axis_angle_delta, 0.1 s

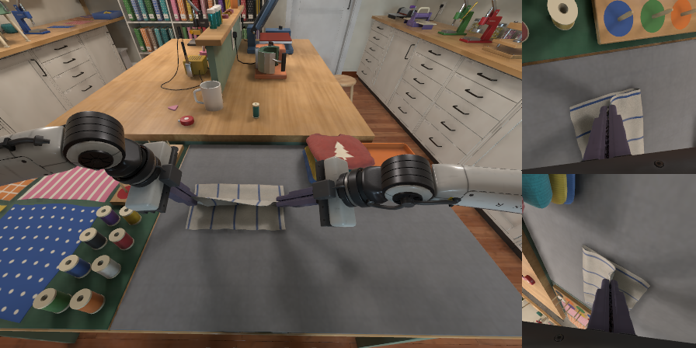R 439 -55 867, 35 63 -69, -89 0 -45, 2. L 447 177 864, 31 -18 -93, 95 1 32, 2. Base. Head 0 46. Camera 151 0 1262, 70 0 -72, 0 -100 0

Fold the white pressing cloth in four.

right position: -1.3 0.0 -1.1; rotation: -0.02 -1.00 -0.02 1.5; gripper: 0.0
left position: -1.3 0.0 -1.1; rotation: 0.00 -0.94 -0.33 0.9; gripper: 0.1
base: 0.0 0.0 0.0
head: 0.0 0.1
